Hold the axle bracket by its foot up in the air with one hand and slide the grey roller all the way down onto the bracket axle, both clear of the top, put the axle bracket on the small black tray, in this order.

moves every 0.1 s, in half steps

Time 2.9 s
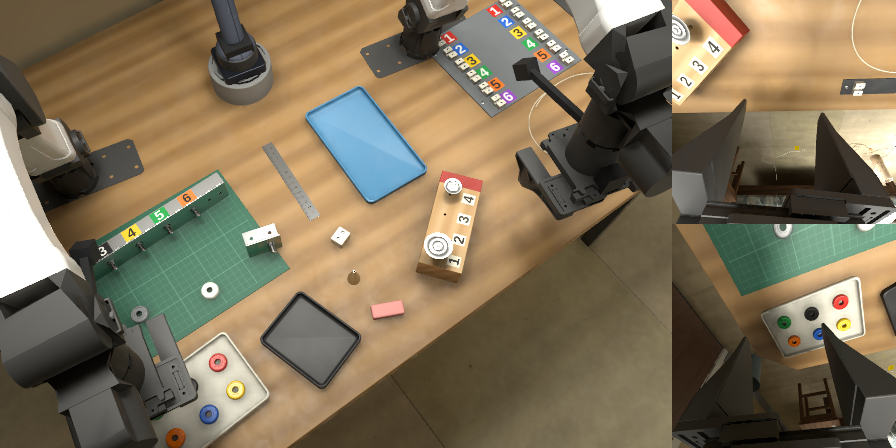C565 R439684292502600501590498543075 L570686356498600499590502544075

R500500500500500500468
R500498502498502500500 L495502494
R499498508494508498500 L487506483502498496500
R496504520492512497500 L468508471504500496500
R493516536492518501500 L441510461506500497500
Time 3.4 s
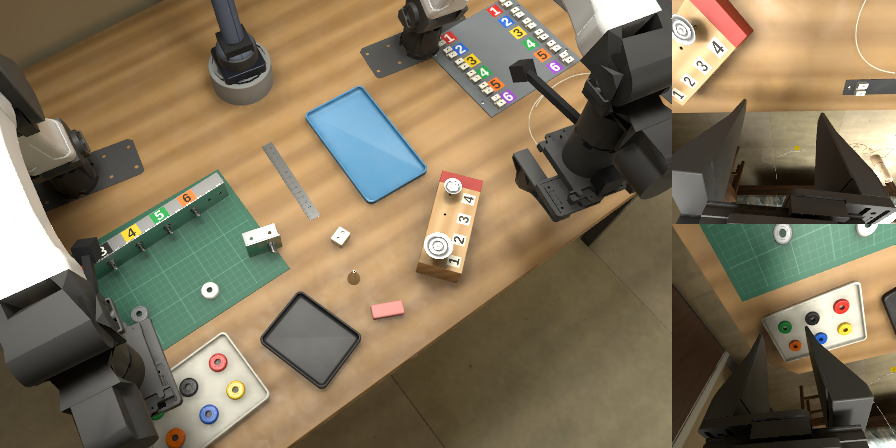C565 R438685294501600503591498542043 L568686355498600499590502544075

R488524551488524501500 L408508452506502497500
R485532565486530501500 L378506448506502495500
R482544573484534501500 L354504452504500494500
R480550569484534501500 L337504454505498492500
R486546551484530499500 L330506464503496492500
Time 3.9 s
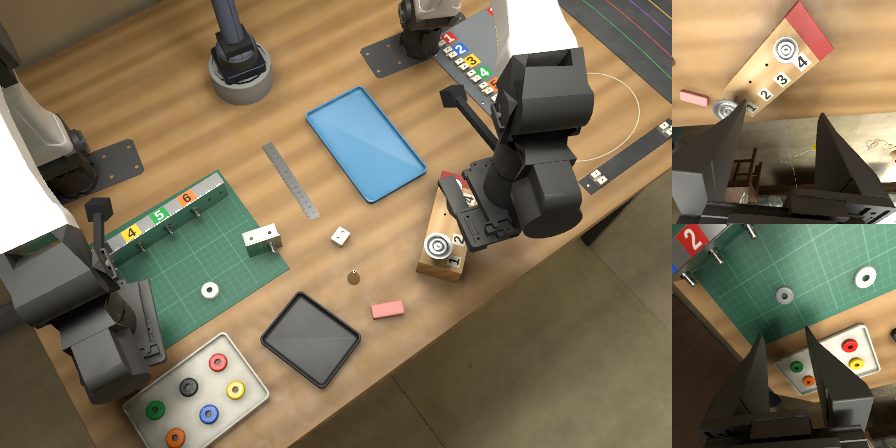C565 R433693311499600504596500528043 L543686345499600499593501537075

R492538527482524498500 L330510472503494492500
R499524506 L333514482503492492500
R505512492 L334514492501492492500
R507504487 L335514500
R507500487 L335512510501492492500
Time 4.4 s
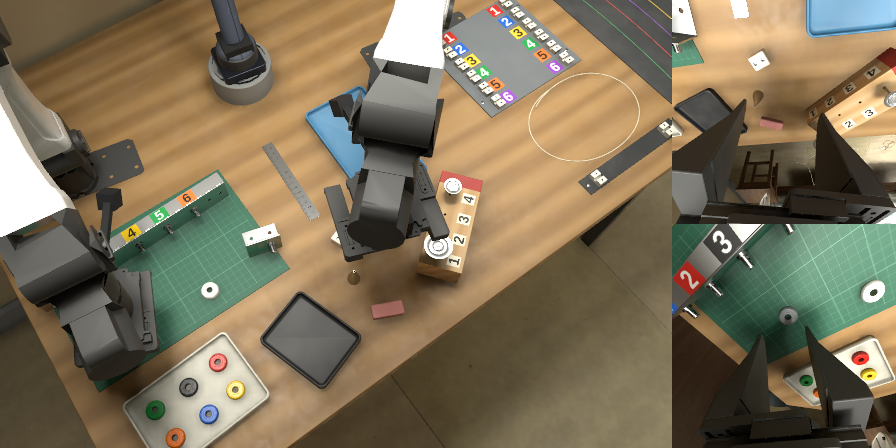C565 R432697314499600501598500520043 L513687343501600497594500534075

R505498490490504499500 L335518510499492492500
L337528510499492490500
L349538507501492490500
L369548503501492490500
L402548500
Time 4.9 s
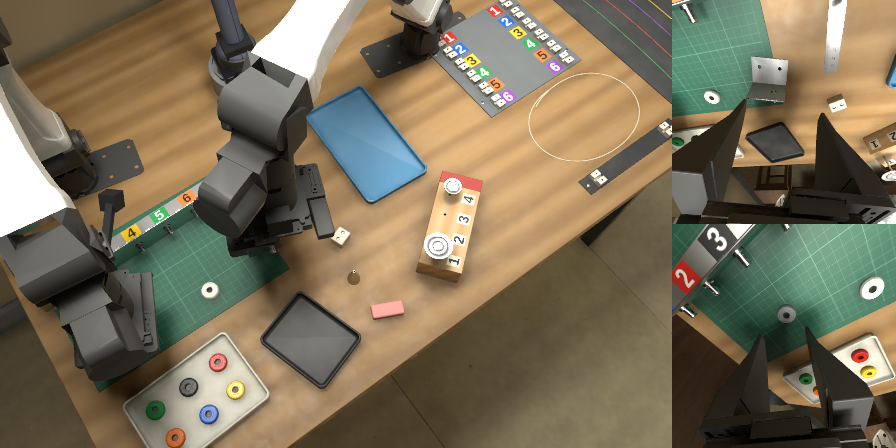C565 R432697314500600500598500519043 L478691344501600494595501531075

L434544498
L464532499
R501498494
hold
hold
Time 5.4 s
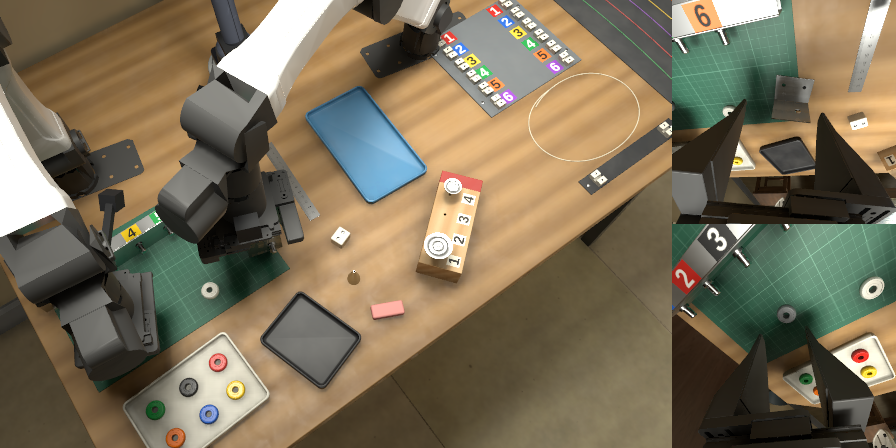C565 R432697314500600500598500519043 L471695344502600495594500534075

R498512496496500502500 L506528501506492497500
R498528498500500504500 L506548501510488501500
R506546504502500500500 L510568499512482501500
R515560509504498496500 L514586499516480501500
R519570510504500496500 L512590495516484503500
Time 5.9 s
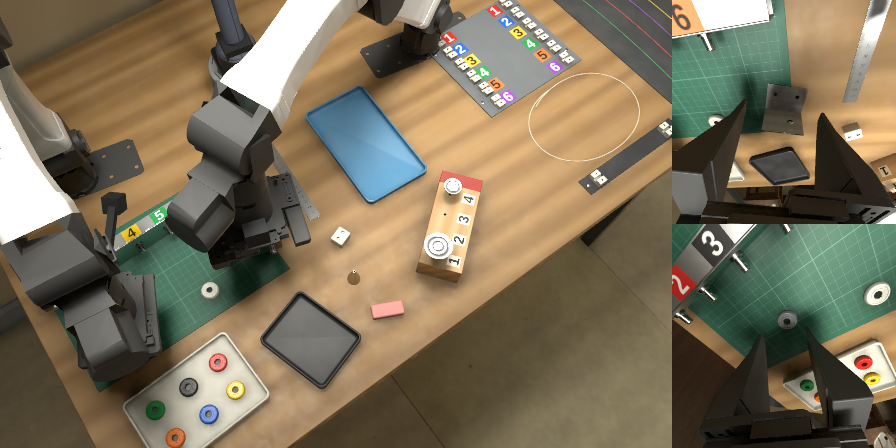C565 R432701315500600501598500519043 L473701345504600500592497539075

R520572506 L507588489512492505500
R520564498501502494500 L501582492509496507500
R517556493 L496572496
R517546493 L496560498507500507500
R514538495 L496548496
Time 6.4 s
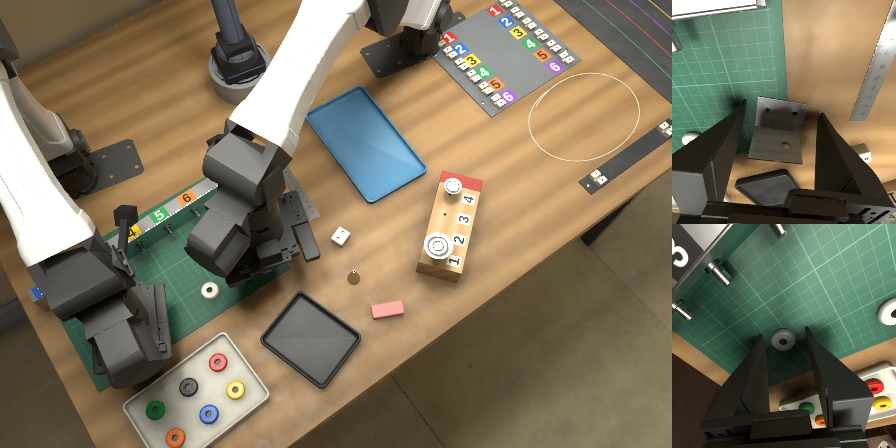C565 R433710315500600502598500519043 L475709345503600504591496541075

L496542496
hold
hold
R512528499501502494460 L496540496504500502460
R512528499501502494460 L498540496504500502460
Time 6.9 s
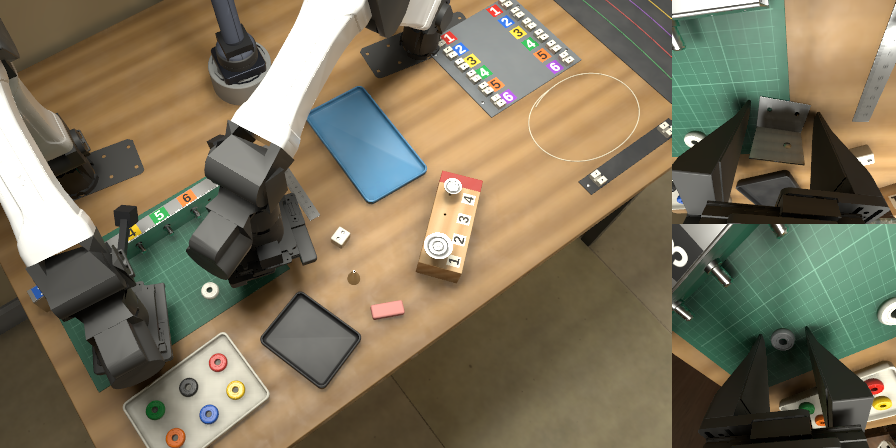C565 R433710315500600502598500519043 L474710344501600504591497541066

R512528499501502494460 L500540498504500500460
L508538505506500497460
L508538505506500497490
R502526498500502500476 L508538505506500497490
L508538505506500497490
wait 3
R502500498498502500500 L504494500500500500500
R504476498496502500500 L500454498496500504500
R502458498 L502428500494502503500
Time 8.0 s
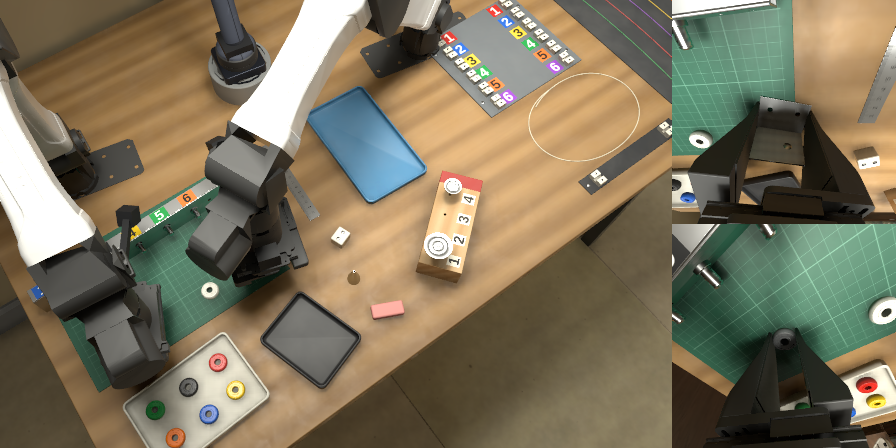C565 R434710315503600503598497519024 L473710343499600503591500541049

R502440500 L504408502494504505500
R506418502496504496500 L502390502489508509500
R511402507497506492500 L502382502485512517500
R517396515497512490500 L500392496476522522500
R524398524499516490500 L495410484467534529500
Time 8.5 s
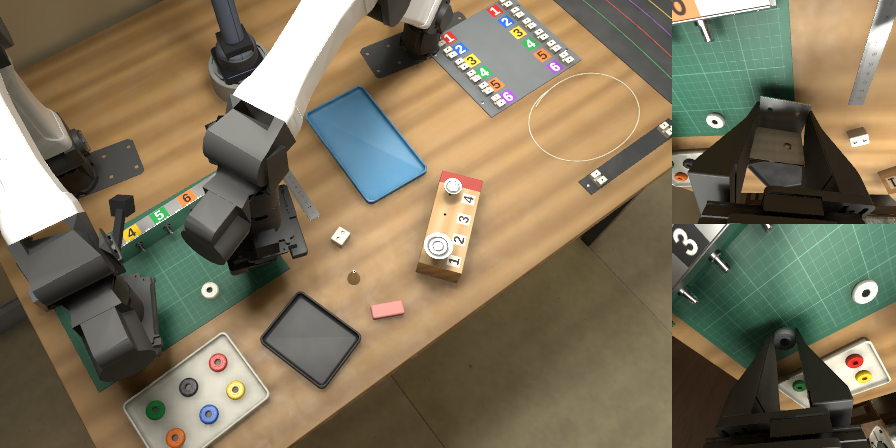C565 R435700314505600499598495518024 L473699344496600499592504538049

R536404531501524486500 L494436473459546533500
R551410534502532482500 L493462461451556536500
R563414535502540476500 L489472445439564535500
R571418534502544474500 L485468435429568536500
R578416531505548470500 L482456426419570535500
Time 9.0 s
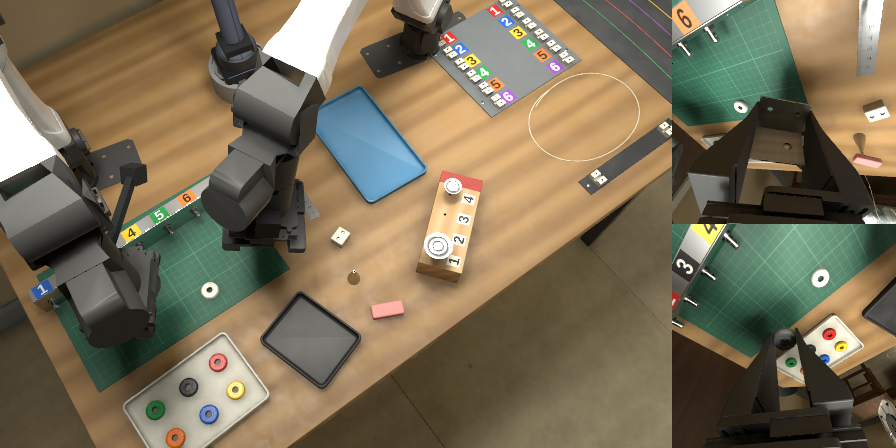C565 R442686317513599496599488503024 L475695342480597484597522510049

R582414529505550468500 L480442424413572533500
R580410529507550468500 L482432424405572528500
R578408533509550467500 L486426429402570524500
R573404536511548467500 L491422435398568520500
R569402538513548465500 L495418441395566513500
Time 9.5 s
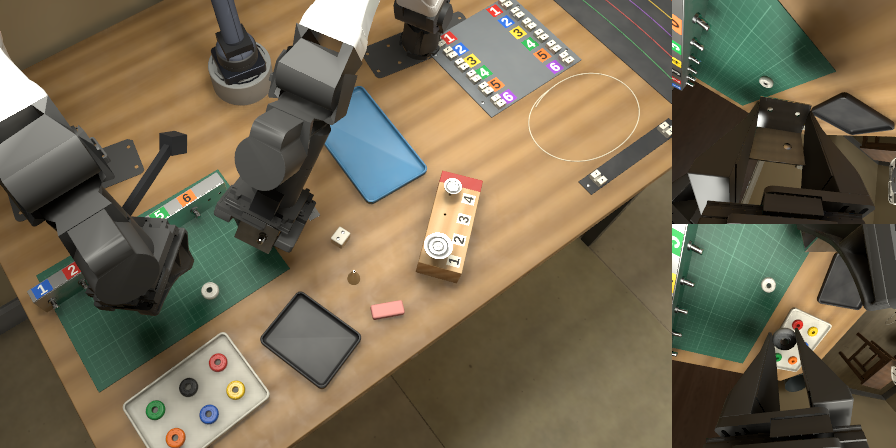C565 R455675321526596491594472478024 L476692336458581459589528464049

R565400540517546465500 L498410448391564509500
R563400541519544465500 L500402454387560505500
R560404545519540467500 L503394462386558500500
R558412549518536471500 L505386468384552498500
R556424551514530479500 L506386476388546495500
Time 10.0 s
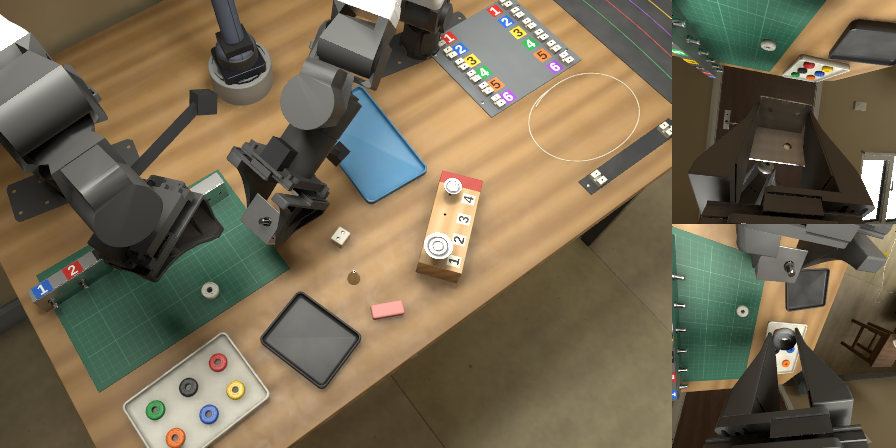C565 R466661326540591490580459457024 L478685333441554441571501430049

R554436549509526485500 L505390482396540495500
R561454539 L503402488412530495500
R562470529502516494500 L503414490430524496500
R553480518500514496500 L501428492448516500500
R540490507
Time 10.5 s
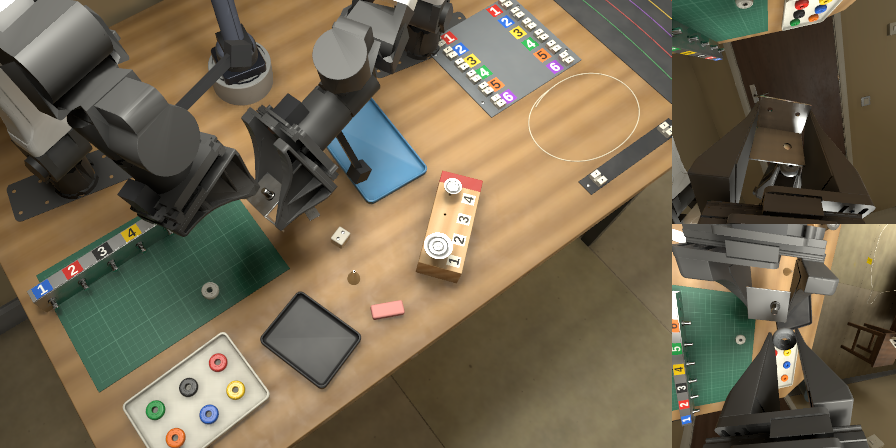C565 R476654335546588491574456449024 L480676333432532434558469425049

R528496496 L497456492476506502500
L495470492486502503500
hold
hold
hold
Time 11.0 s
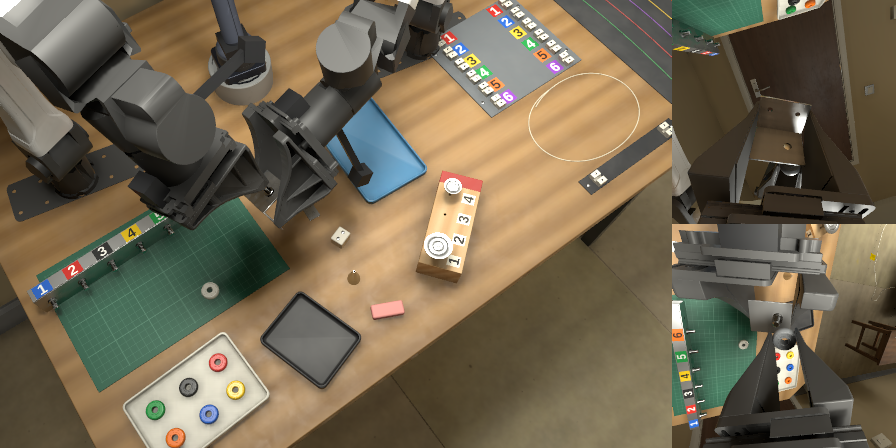C565 R477654336545589491573458446024 L480674332432529433557465426049

R512500495493504491506
R510508505491504485500
R511512515492502479500
R510512527494500475500
R514496519494500475500
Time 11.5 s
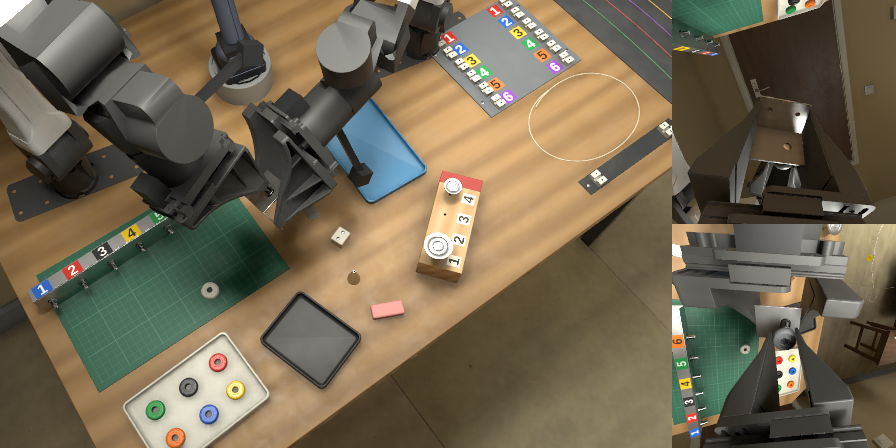C565 R477658338548587490571455446024 L480674332432529433557465426049

R519486510
R518484498495500486500
R513490493495500492500
R506492497
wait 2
R508490501506506495500
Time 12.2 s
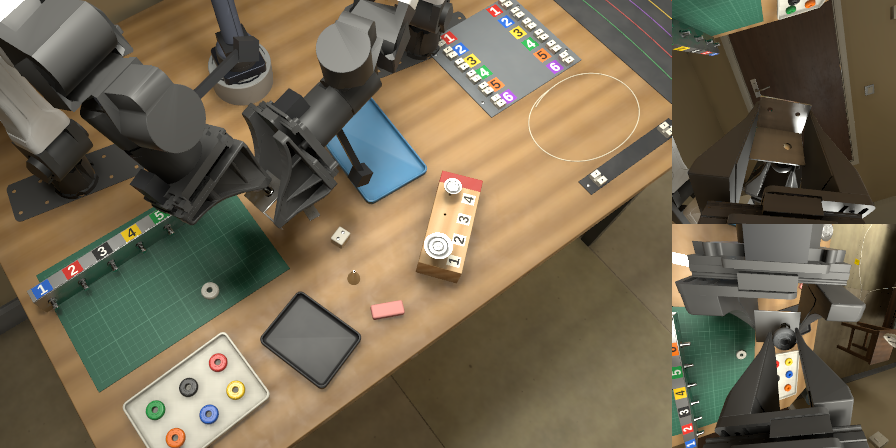C565 R478657338552584488568450447024 L480674332432529433557465426049

R510488503515512493500
R508490503510510495500
R504492500504506496500
R502494500500500498500
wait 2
R504506498502500502500 L496480496492500503500
R506516497504500504500 L496484496494500501500
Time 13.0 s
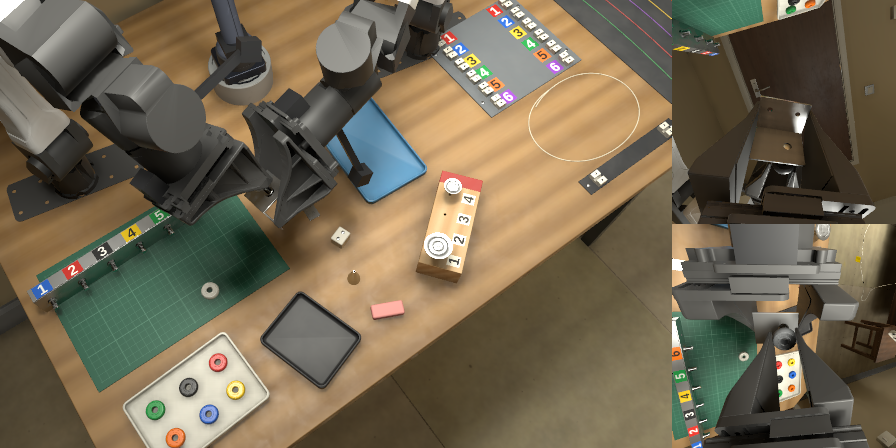C565 R478657338552584488566451443024 L480674332431529433557465426049

R508520497503500506500 L496482496
R510524495505500506500 L496480496494500503500
L497476494492500503500
L497472494490502505500
hold
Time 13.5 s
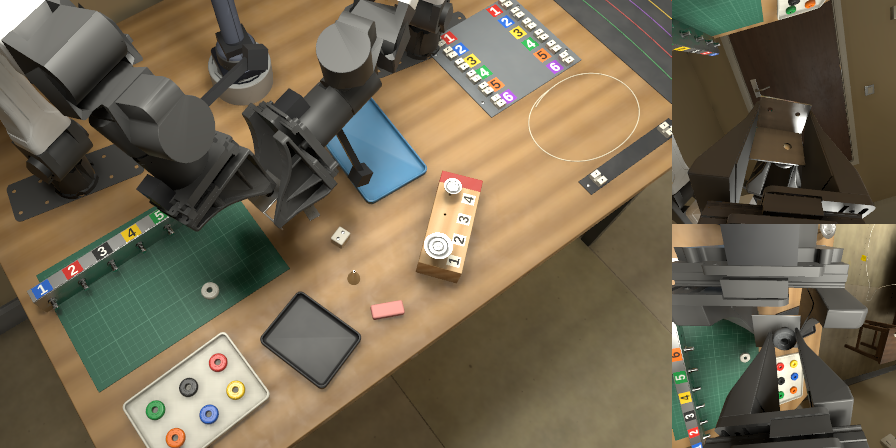C565 R479659338550586490567453443024 L480674332431529433557465426049

hold
R504508496496504500500 L492464495488502505500
R506508495492506499500 L489456493485504507500
R507512493490508499500 L485446493481504508500
R507518491488510501500 L483436493477506510500
R505520490488510501500 L479422490473508512500
R503520490488510501500 L475410490469510513500
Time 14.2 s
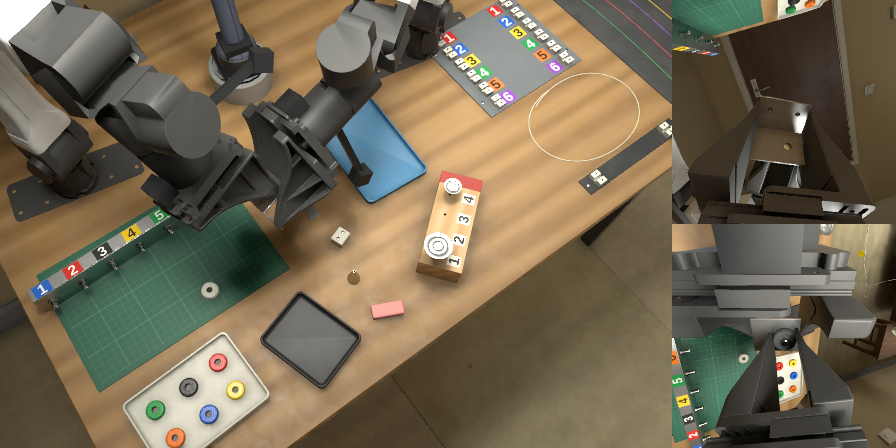C565 R480661338550585486566452443024 L479674333431529433557465426049

R503526490490508503500 L469394489463512515500
R501530490492508505500 L465380487458512519500
L465378487
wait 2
R502512496498502502500 L479430492475506510500
R502498500500500500500 L490474497492502503500
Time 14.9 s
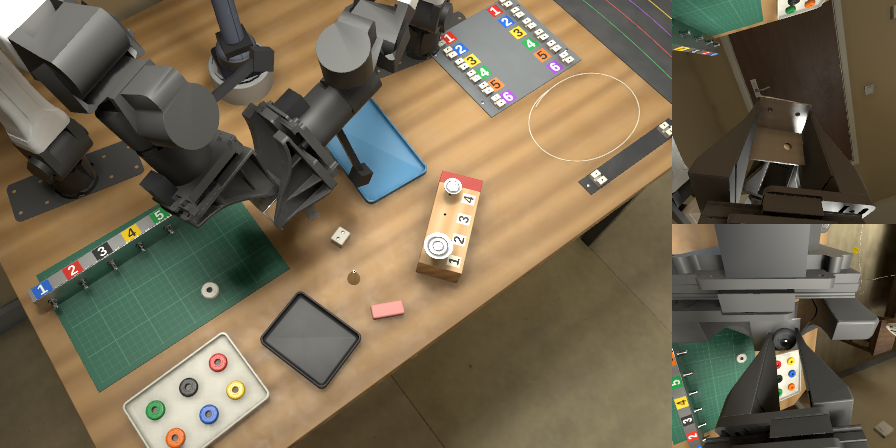C565 R480661338551585483565450443024 L479674333431529433557465426049

R502496500500500498500 L492482499494500503500
R502494500 L492482499496500504500
L492482499
R502496500
R502496500498500498521
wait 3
R508490495
R502480494
R494470496495500494500
R480456496495498494500
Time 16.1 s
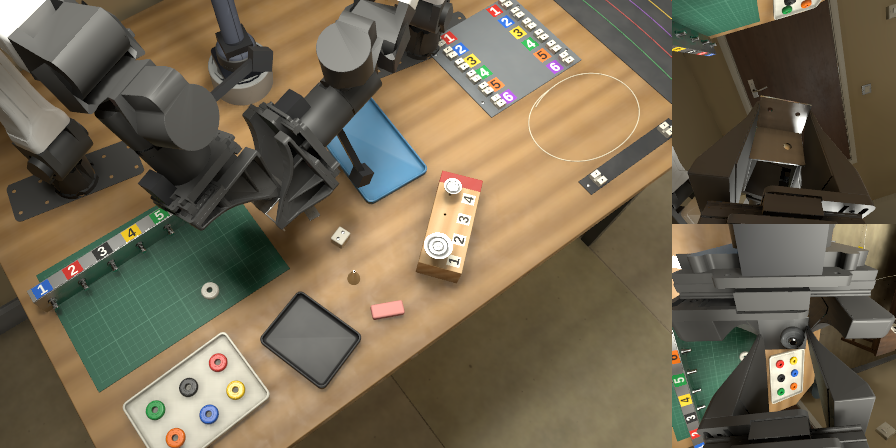C565 R479661338549585484566451443045 L480674332432529432558464427049

R460446499497496494500 L488484503496504504500
R424450492500496496500 L490490497496506500500
R393468483504496498500 L493496487499510492500
R374506471512492503500 L496506476500514482500
R369542463520486506500 L499514462501518470500
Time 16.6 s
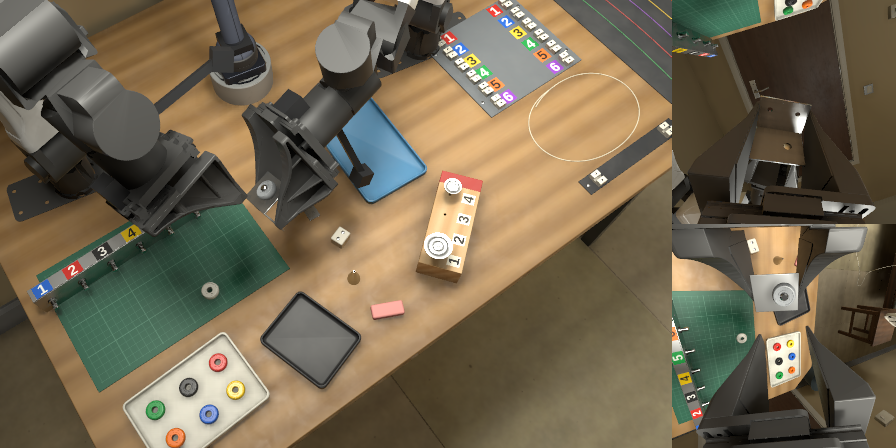C565 R468655331551584480562448441045 L480674332432530433556463426049

R372572465524478500500 L502526452502524456500
R382582476525474494500 L512538449505530444500
R406566492521472486500 L518548449507538436500
R434542502514472481500 L522556456510544435500
R465520513 L525564468513552435500
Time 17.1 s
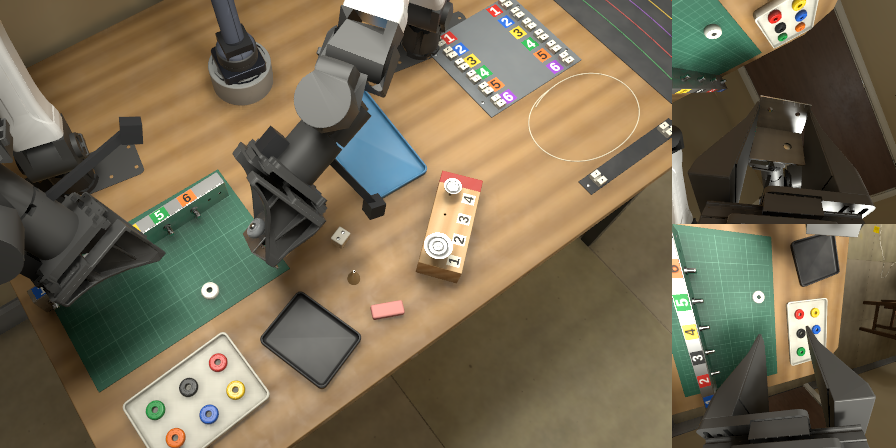C565 R446667320551585488563454437045 L480677320435549442534450420049

L528568480515556435500
L534570483518556433500
L540568481518556433500
R500508518510494495500 L534564479518556433500
L530562476518554433500
